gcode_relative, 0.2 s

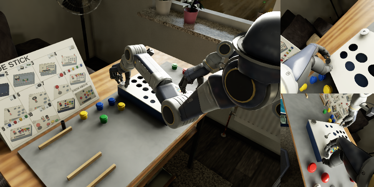R 357 -129 77, 1 -1 -100, 74 67 0, 29, tips 15 25 125, 24 69 125, 6 69 126, -10 40 66, -21 39 60. L 623 32 76, 0 0 -100, -99 14 0, 30, tips 15 -23 124, 24 -68 125, 6 -69 125, -10 -40 66, -21 -39 59. Base. Camera -35 630 715, 53 -58 -62, -73 -68 2

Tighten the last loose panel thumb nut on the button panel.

T1 G91 G1 X0.0 Y-0.1 Z-0.3 A0.2 B0.1 C-0.8 S19.3
T1 M100 (thumb) 0.5 -0.2 -0.9
T1 M100 (index) 0.1 1.8 -0.4
T1 M100 (middle) 0.0 1.5 -0.9
T2 G91 G1 X-0.2 Y0.3 Z-0.4 A0.4 B0.2 C-0.7 S15.1
T2 M100 (thumb) 0.0 -2.0 0.1
T2 M100 (index) 0.0 1.3 0.1
T2 M100 (middle) 0.0 3.5 0.0
